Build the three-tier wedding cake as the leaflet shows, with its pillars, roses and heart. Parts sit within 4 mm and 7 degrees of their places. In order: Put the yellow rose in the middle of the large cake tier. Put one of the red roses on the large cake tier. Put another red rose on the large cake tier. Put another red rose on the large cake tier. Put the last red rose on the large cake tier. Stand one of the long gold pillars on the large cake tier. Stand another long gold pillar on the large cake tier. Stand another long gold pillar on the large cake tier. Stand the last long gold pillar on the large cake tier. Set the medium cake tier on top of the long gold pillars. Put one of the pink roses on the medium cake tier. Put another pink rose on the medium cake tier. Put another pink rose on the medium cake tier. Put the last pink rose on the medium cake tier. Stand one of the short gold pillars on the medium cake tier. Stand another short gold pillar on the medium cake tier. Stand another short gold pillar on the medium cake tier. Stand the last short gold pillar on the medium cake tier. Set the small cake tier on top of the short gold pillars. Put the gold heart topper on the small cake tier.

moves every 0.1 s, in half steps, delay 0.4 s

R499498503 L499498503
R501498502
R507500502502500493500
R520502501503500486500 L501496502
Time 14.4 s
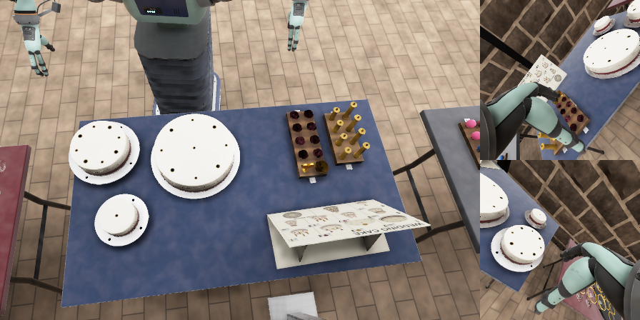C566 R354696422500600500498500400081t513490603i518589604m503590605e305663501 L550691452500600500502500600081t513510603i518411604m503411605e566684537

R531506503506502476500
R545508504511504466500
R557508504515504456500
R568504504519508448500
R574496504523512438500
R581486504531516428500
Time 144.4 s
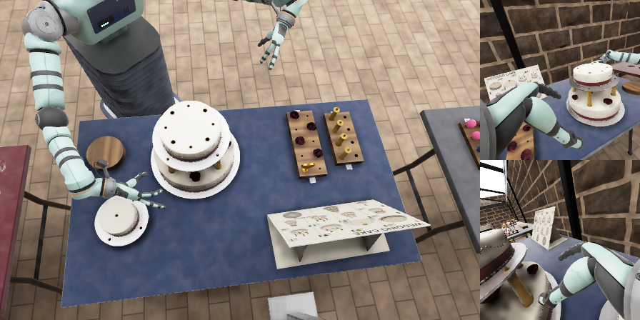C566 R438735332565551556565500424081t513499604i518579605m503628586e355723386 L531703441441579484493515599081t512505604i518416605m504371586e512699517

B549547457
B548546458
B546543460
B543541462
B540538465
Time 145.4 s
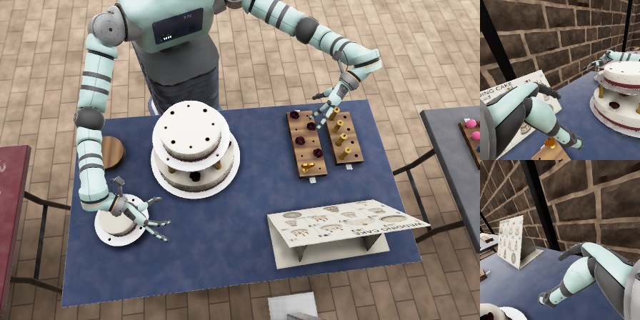C566 R449735309579551534539500408081t513499604i518579605m503628586e385724386 L571703385439579503524515596081t512505604i518416605m504371586e575699464

B505505496
hold
hold
hold
hold
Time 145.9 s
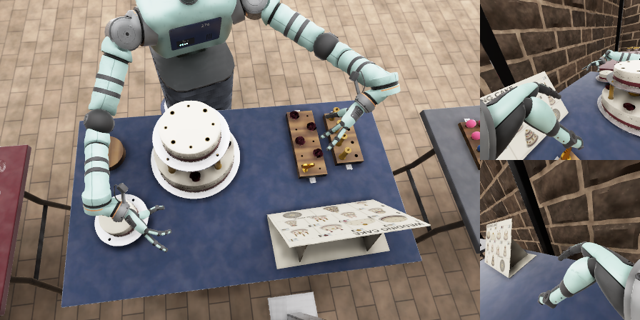C566 R450735304581551529533500406081t513499604i518579605m503628586e390724385 L576704371439579507530515594081t512505604i518416605m504371586e584699453

hold
R501496502
hold
hold
hold
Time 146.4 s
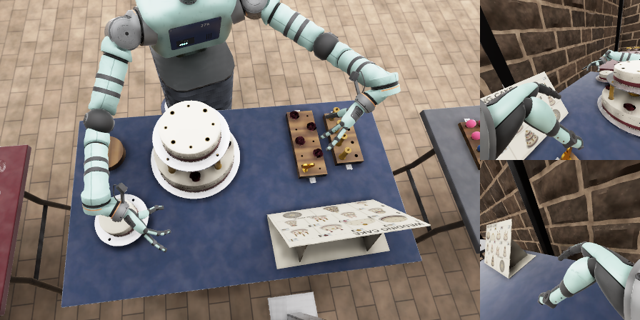C566 R449735304581551529533500406081t513499604i518579605m503628586e390723385 L576703372439579507530515594081t512505604i518416605m504371586e584699452

L494518524497506493500t500499500i500502500m500514511
L490540547494514483500t500492500i500508500m500547519
L487554563490520480500t500489500i500511500m500548516
L484562570489522476500i500504500
L483566573491524476500t501499500i500504500m500513501
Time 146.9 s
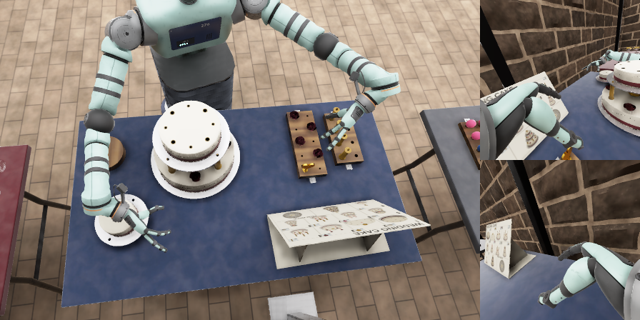C566 R449735304581551529533500406081t513499604i518579605m503628586e390723384 L576704372440580507530515594081t512505604i518416605m504372586e584701454

L483568573491524476500t501500500m499506501
L485568572491524476500t500499500m499505500
L483568573490524474500m500504500
L483568573490524474500t500497500i500503500m500501500
L484568575491524476500t500499500i500501500m500501500e489546562
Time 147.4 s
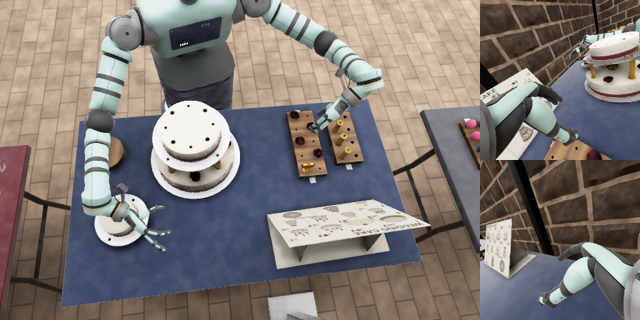C566 R449735304581551529533500406081t513499604i518579605m503628586e390723384 L573721390460591508551514585059t513496605i518425606m504422605e589714472

L484570575491524476500t500496500i500502500m500502500
L482568571491524476500t500501500i500499500m500501500
L486554559492520479500t500501500
L489538545494514485500
L495520526499508492500
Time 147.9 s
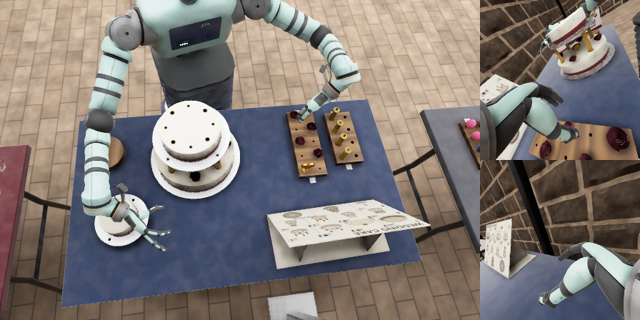C566 R449735304581551529533500406081t513499604i518579605m503628586e390723384 L569741409485599504571507570053t513493605i518428606m503426605e588726492

hold
L499498503
hold
L499502503t500498500i500502500m500503500
L499524503t500496500i500504500m500505500
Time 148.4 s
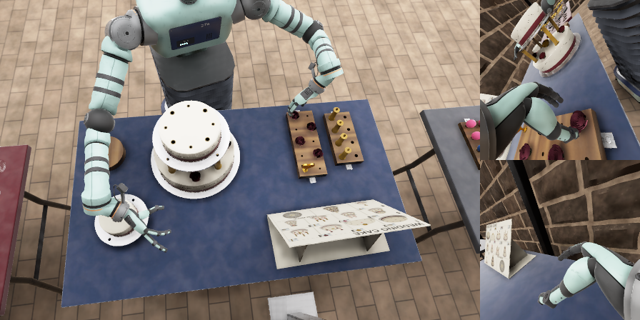C566 R449735304581551529533500406081t513499604i518579605m503628586e390723384 L567753421500600500580500560053t513494605i518428606m503427605e585731502

L501544502t500496500i500504500m500505500e478536498
L501548502t500496500i500505500m500505500
L499540503t500496500i500505500m500505500
L499520503t500496500i500505500m500505500
Lt500496500i500505500m500505500
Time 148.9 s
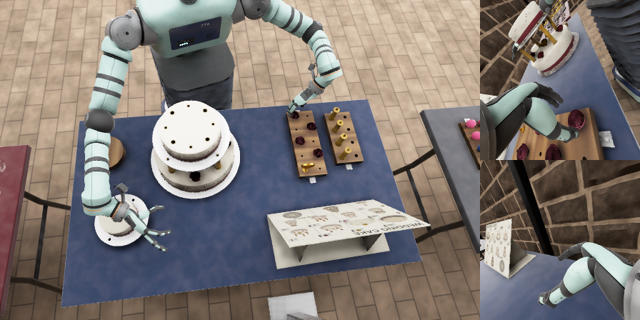C566 R449735304581551529533500406081t513499604i518579605m503628586e390723384 L567757421500600500580500560048t513491605i518430606m503431605e582735502

L498498501t500496500i500506500m500505500
Lt500496500i500506500m500503500
Lt500498500i500502500m500501500
Lt500493499i500503499m500501499
Lt500489498i500505498m500503499
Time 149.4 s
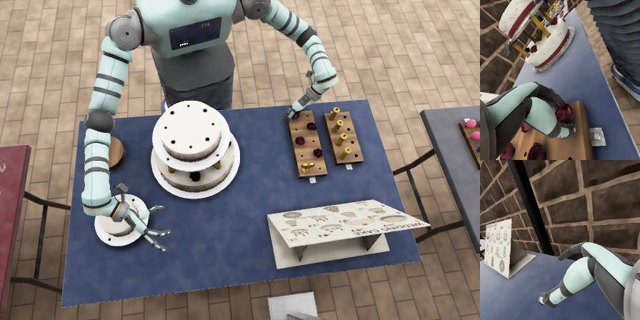C566 R449735304581551529533500406081t513499604i518579605m503628586e390723384 L567764421500600500580500560036t513486605i518437606m503438605e580738503

Lt501489498i500506498
Lt501488498i500508499m500505499
Lt501489498
L500496500
hold
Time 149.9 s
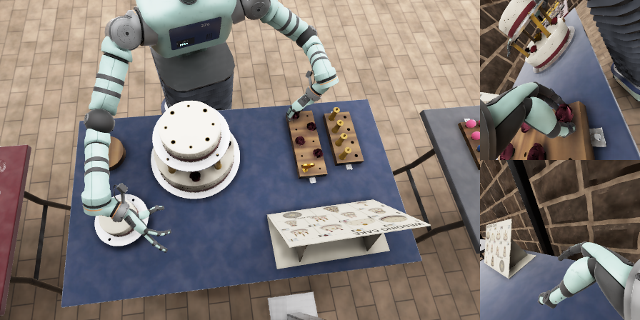C566 R450735304581551529533500406081t513499604i518579605m503628586e390723384 L567764421500600500580500560032t513484604i518439605m503439605e580738502

hold
hold
L499474503
L496448500
L479428489
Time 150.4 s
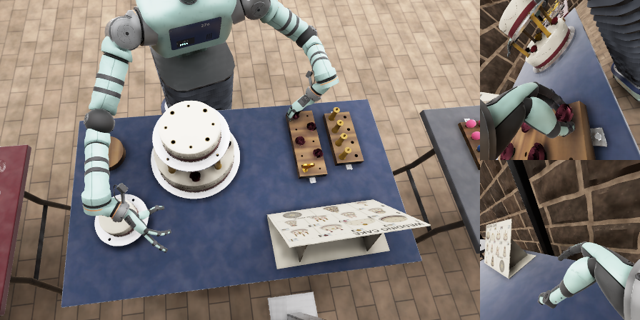C566 R449735304581551529533500406081t513499604i518579605m503628586e390723384 L567764421500600500580500560030t513483604i518441606m503441605e580738502

L458416475t501489498i499508498m500505499e524464457
L441420463e518470440
L427432455e513474427
L422438453e507476418
L424438452e500474415
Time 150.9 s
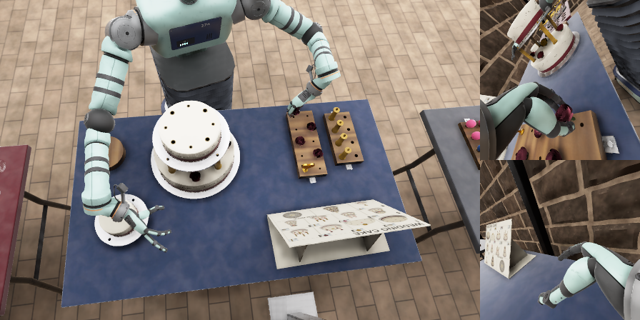C566 R450735304581551529533500406081t513499604i518579605m503628586e390723384 L563750418500600500580500560029t513483604i518441605m503441605e585730498

L424436452e494472410
L422436453
L422438453
L421438451
L421438451e464466407
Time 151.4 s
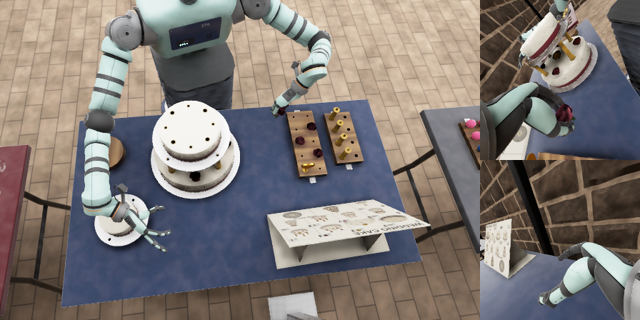C566 R450735304581551529533500406081t513499604i518579605m503628586e390723384 L542733404501600501580499560028t513483604i517442605m503442605e587722475

L421438451e457464409
L422438453e451458416
L422436453e446456420
L422438453e441454424
L421442451e435454431
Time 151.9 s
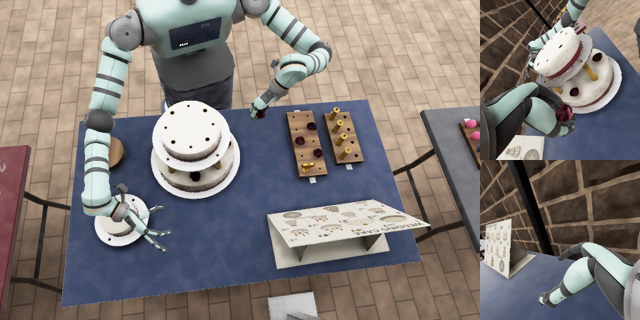C566 R449735304581551529533500406081t513499604i518579605m503628586e390724384 L521716390500600501580499560028t513483604i517442605m503442605e580710450

L418446448e426458436
L415454447
L413468445
L410480444
L408486445496500501500
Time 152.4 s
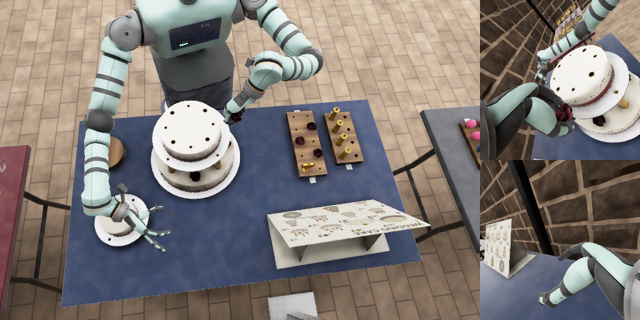C566 R449735304581551529533500406081t513499604i518579605m503628586e390723384 L499700376500600501580499560028t513483604i517442605m503442605e563696430

L414492447
L433508459
L458522475
L483516489
L497506499
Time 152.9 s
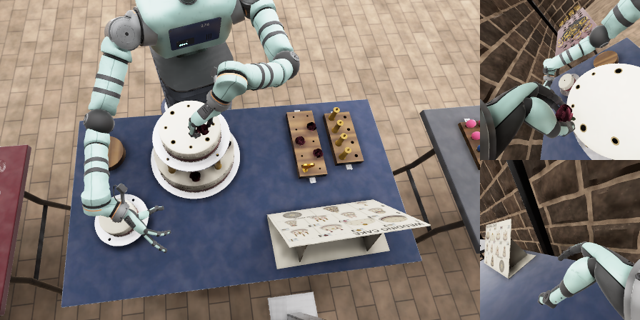C566 R449735304581550529533500406081t513499604i518579605m503628586e390723384 L474695360500600501580499560028t513483604i517442605m503442605e538686419

hold
hold
hold
hold
hold
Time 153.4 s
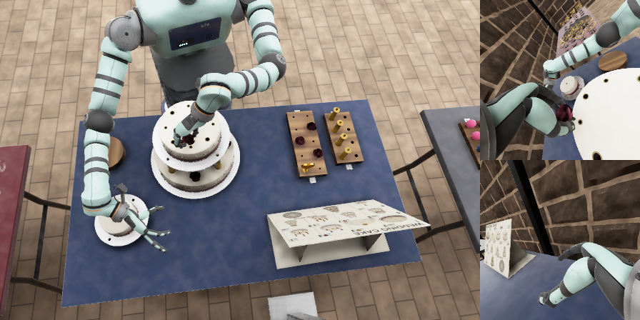C566 R449735304581551529533500406081t513499604i518579605m503628586e390723384 L469699357500600500580500560028t513483604i517442605m503442605e532687417

L504496505
hold
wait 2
L501512504
L502526506
L503526503
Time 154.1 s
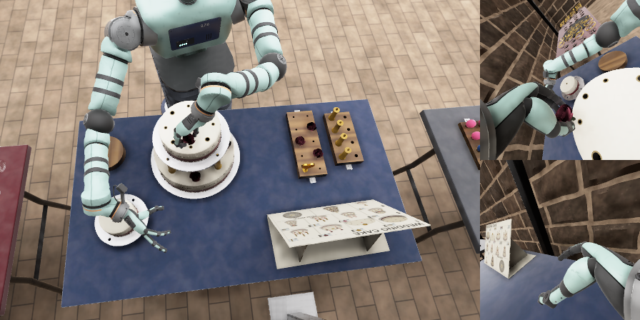C566 R449735304581550529533500406081t513499604i518579605m503628586e390723384 L469699357500600500580500560028t513483604i517442605m503442605e533687417

L503524503
L501522504
L501520504
L500510504
hold
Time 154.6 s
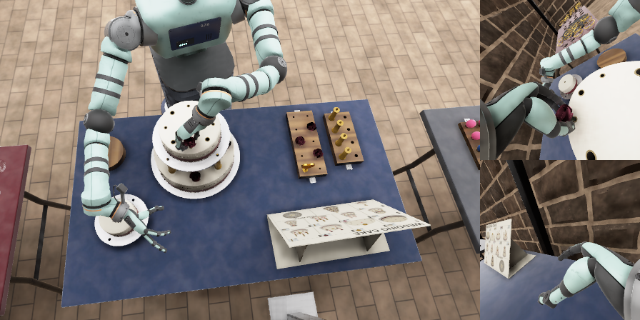C566 R449735304581550529533500406081t513499604i518579605m503628586e390723384 L469705357500600500580500560028t513483604i517442605m503442605e534692418

L501498504
hold
Lt500492499i500505499m500502499
Lt500497500i500502500m500501500
L501494504t500501500i500499500m500499500
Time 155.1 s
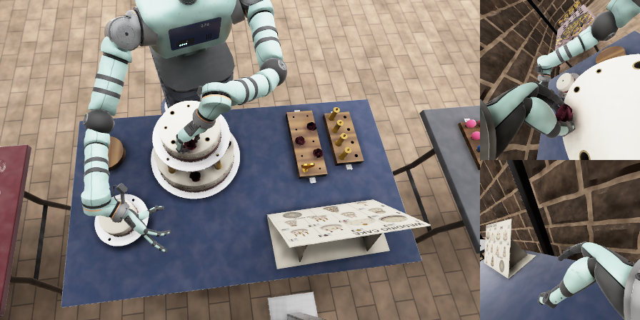C566 R449735304581550529533500406081t513499604i518579605m503628586e390723384 L469708357500600500580500560028t513483604i517442605m503442605e534694418

Lt500501500i500499500m500499500
Lt500502500i500498500m500498500
Lt500502500i500498500m500497500
Lt500505500i500493500m500493500
Lt500510500i500488500m500488500
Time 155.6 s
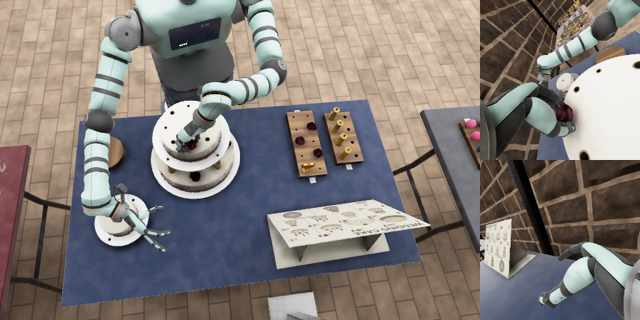C566 R449735304581550529533500406081t513499604i518579605m503628586e390723384 L469708357500600500580500560031t513485604i518441605m503441605e534694418

Lt500508500
Lt500504500
L501492504
L503468503
L511446506
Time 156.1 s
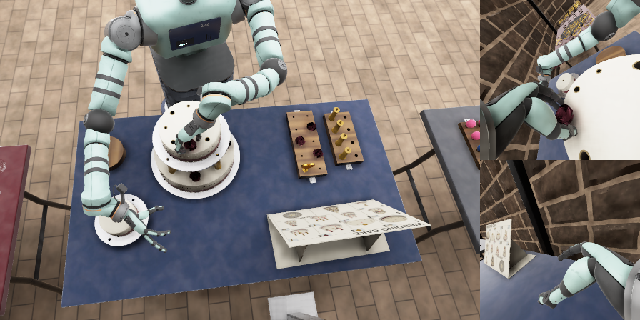C566 R449735304581550529533500406081t513499604i518579605m503628586e390723384 L469708357500600500580500560051t512493605i518429606m503430605e534694418

L543450522500494500500e527484505
L574468536500490500500
L594492543500488500500
L601512545500488500500
L597526547502488499500
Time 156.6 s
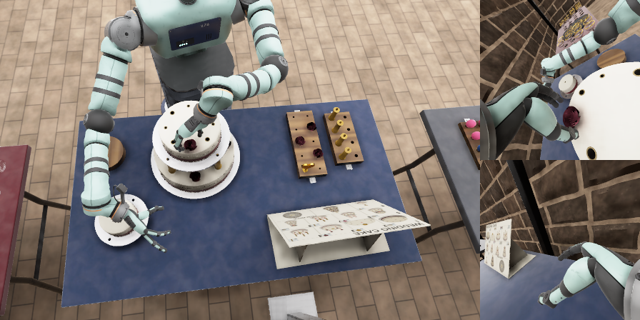C566 R449735304581550529533500406081t513499604i518579605m503628586e390723384 L473700359500600500579500561054t512494604i518428605m503428605e537690418

L594534545502488499500
L594540543502488499500e573546556
L592544544502488499500
L592548544502488499500
L591548542502488499500
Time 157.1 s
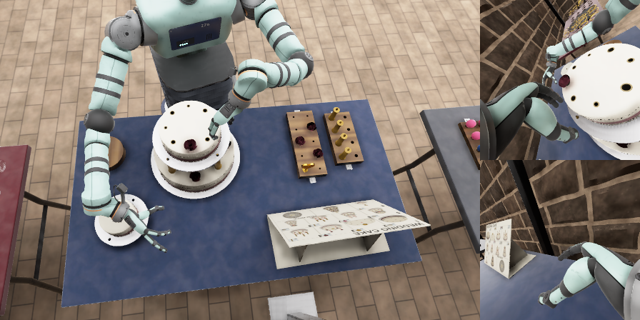C566 R449735304581550529533500406081t513499604i518579605m503628586e390723384 L499704370500600499571501570054t512494604i518427605m503428605e562697429

L591548542502488499500e549542573
L591548542502488499500
L591546542500488500500
L588546541500488500500
L588548541502488499500e524532579
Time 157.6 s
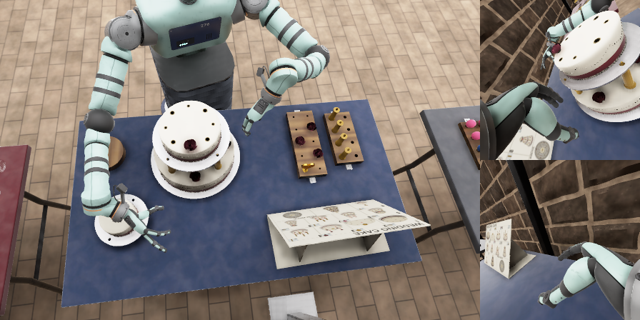C566 R449735304581550529533500406081t513499604i518579605m503628586e390723384 L524717381500600500563500578054t512494604i518427605m503428605e579709449

L588548541502490499500e518532576
L588546541502490499500e514526576
L588546541502488499500e509522574
L588546541499488498500e503520570
L588548541499488498500e501520564
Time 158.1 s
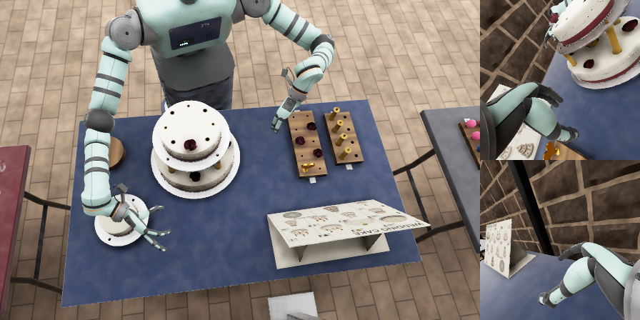C566 R449735304581551529533500406081t513499604i518579605m503628586e390723384 L549731392500600500554501584054t512494604i518427605m503428605e588718472

L588546539502488499500e498518556
L583546539502488499500e494518547
L563544530499490498500e489520532
L538538520e489522517
L516520509
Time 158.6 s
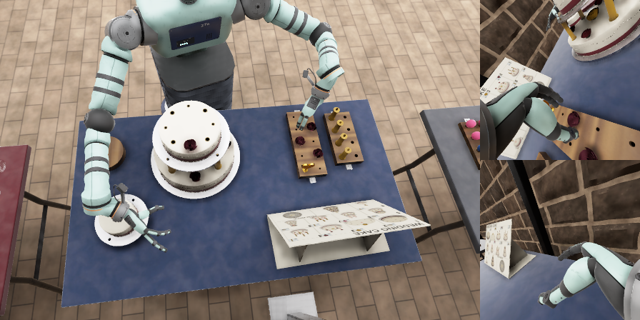C566 R449735304581551529533500406081t513499604i518579605m503628586e390723384 L574745403499600500544500590054t512494604i518427605m503428605e589723493

L503506503502498499500
hold
hold
hold
hold
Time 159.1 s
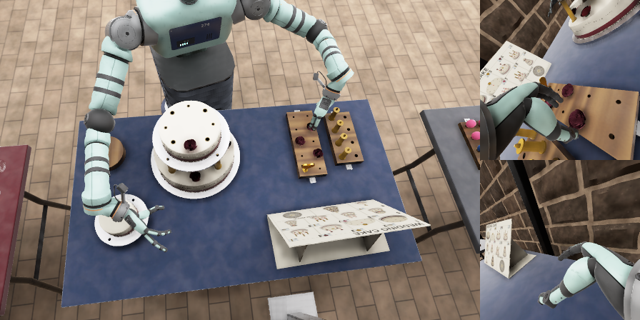C566 R450735304581551529533500406081t513499604i518579605m503628586e390724384 L584753408500600500540500592054t512494604i518427605m503428605e587727499

L497496499
hold
hold
hold
L496522501t500494500i500504500m500505500
L496546501
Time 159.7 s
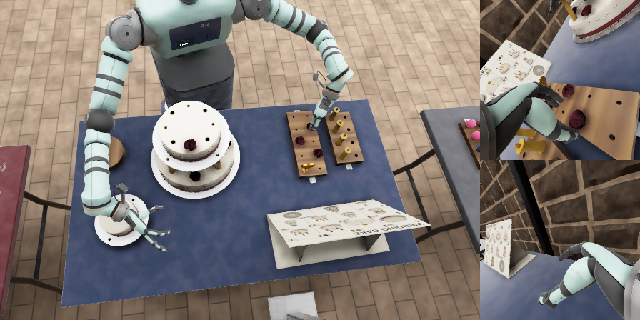C566 R450735304581551529533500406081t513499604i518579605m503628586e390723384 L584753407500600500539500592054t512494604i518427605m503428605e587727498

L499548503i500504500m500505500
L501540502t500496500i500505500m500505500
L499522503t500496500i500505500m500505500
L499504503t500496500i500505500m500505500
Lt500496500i500505500m500505500
Lt500499500i500505500m500503500
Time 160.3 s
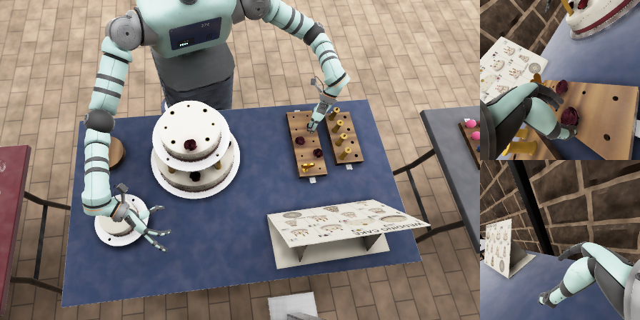C566 R450735304581551529533500406081t513499604i518579605m503628586e390724384 L584762407500600500539500592044t512488605i518432605m503433605e584732499

Lt500501500i500503500m501500500
Lt500495499m500501499
Lt501490499i500504499m500503499
Lt501487498i500506499m500504499
L498492501t501489498
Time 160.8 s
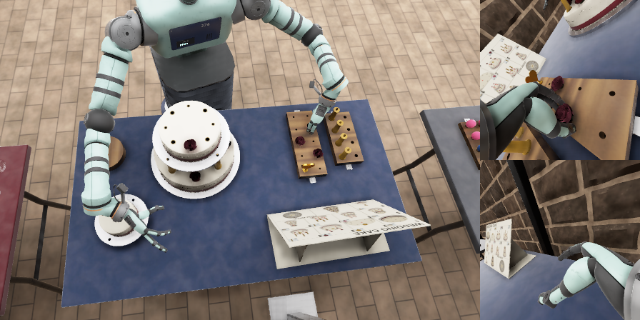C566 R449735304581551529533500406081t513499604i518579605m503628586e390723384 L584764407500600500539500592035t513486605i518438606m503438606e584733499

L498474501t501489498i500508498m500505499
L494452502
L475430497t500490498m500505499e516472485
L453418490e517468476
L432424483e516468468
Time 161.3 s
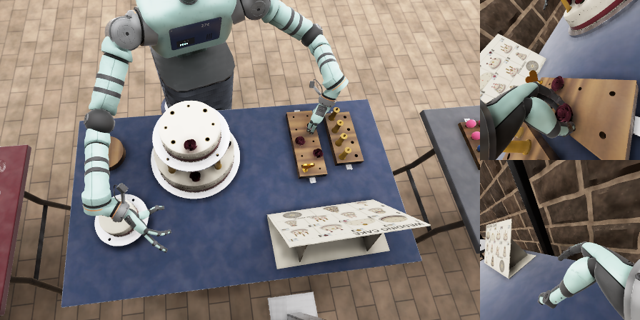C566 R450735304581551529533500406081t513499604i518579605m503628586e390724384 L584763407500600500539500592031t513483604i518439606m503439605e585731499

L416436481e512474459
L410442478e509478451
L409444479e506476442
L409442481e502474437
L409442481e498474428
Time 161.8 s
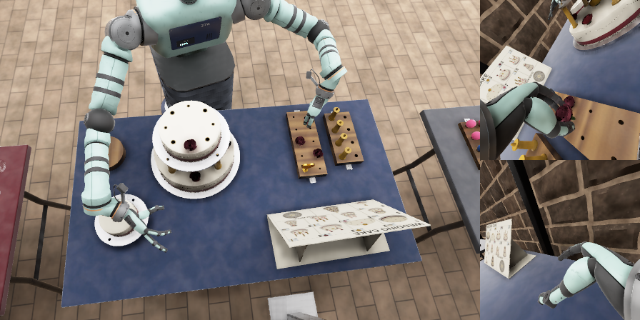C566 R449735304581551529533500406081t513499604i518579605m503628586e390723384 L572745404500600500539500592029t513482604i518441605m503440605e589723493

L409442479e493472421
L410442478e488468417
L410442478e481464415
L411442480e474462414
L411442480e467458414
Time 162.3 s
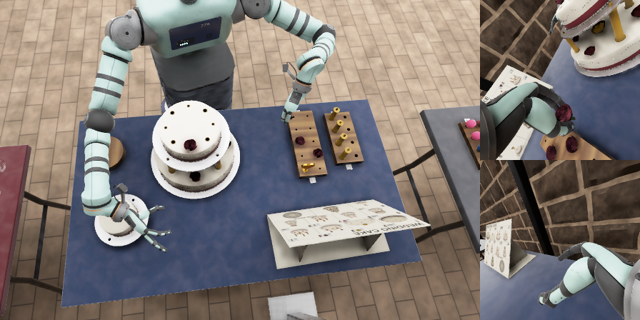C566 R449735304581551529533500406081t513499604i518579605m503628586e390724384 L547730398501600500539499592029t512482604i518441605m503441605e590714475

L409442481e461456414
L409442481
L411442480
L411444480
L409448481e434456433
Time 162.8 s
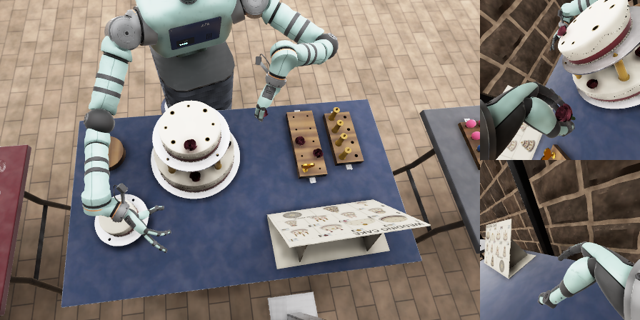C566 R449735304581551529533500406081t513499604i518579605m503628586e390723384 L522715392501600501539499592028t512482604i518441605m503441605e582702451

L404456479e426464436
L403466477e420468443
L402476478e416476448
L400484478
L397490477
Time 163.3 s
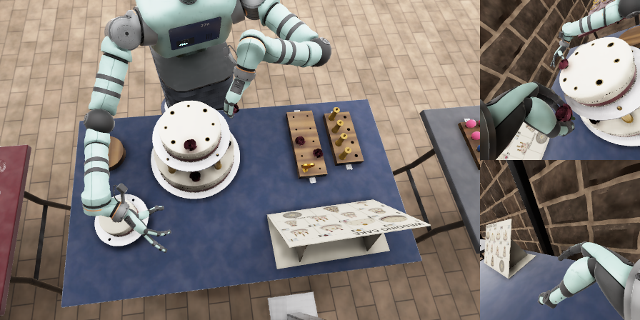C566 R449735304581551529533500406081t513499604i518579605m503628586e390723384 L496700386500600501539499592028t512482604i518441605m503441605e565686431

L397490477
L399492476e405496474
L404496479
L428508485
L456520491
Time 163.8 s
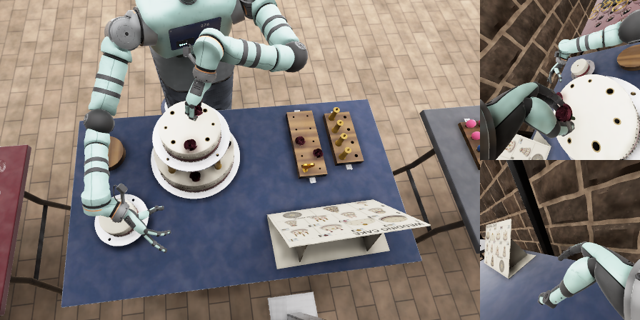C566 R449735304581550529533500406081t513499604i518579605m503628586e390723384 L468696378501600501539499592028t512482604i518441605m503441605e540678420

L483516496
L498504501
hold
hold
hold
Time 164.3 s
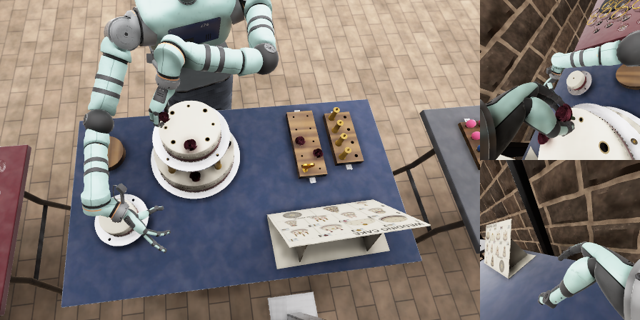C566 R449735304581550529533500406081t513499604i518579605m503628586e390724384 L448698374501600501539499592028t512482604i518441605m503441605e524679417

hold
L503496503
L506496504
hold
hold
hold
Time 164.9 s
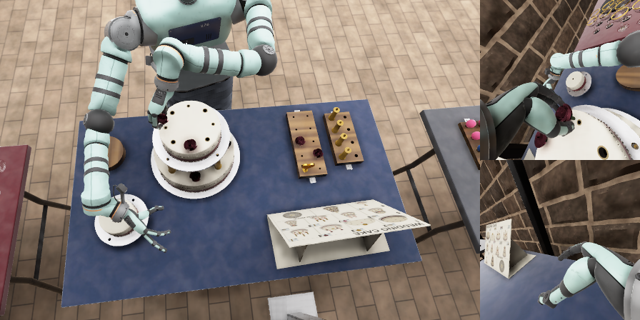C566 R449735304581550529533500406081t513499604i518579605m503628586e390724384 L448699373500600500539500592028t512482604i518441605m503441605e524679417

L501512504
L501526504
L503528503
L501524504
L501522504
L501522504
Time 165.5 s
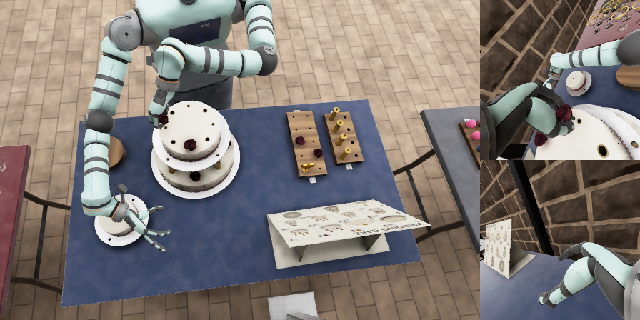C566 R449735304581550529533500406081t513499604i518579605m503628586e390724384 L448701374500600500539500592028t512482604i518441605m503441605e525681417

hold
L501500504
hold
Lt502491498i499506499
Lt501493499i499504499
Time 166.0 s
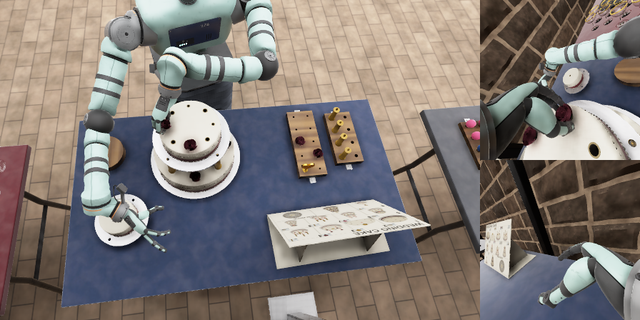C566 R449735304581550529533500406081t513499604i518579605m503628586e390724384 L448708374500600500539500592028t512482604i518441605m503441605e526685416

L501496502t500498500i500501500m500501500
L501494502t499501500i501500500m500499500
Lt499501500i501499500m500498500
L501496504t500502500i500498500m500498500
Lt500502500i500497500m500497500
Lt500506500i500494500m500493500
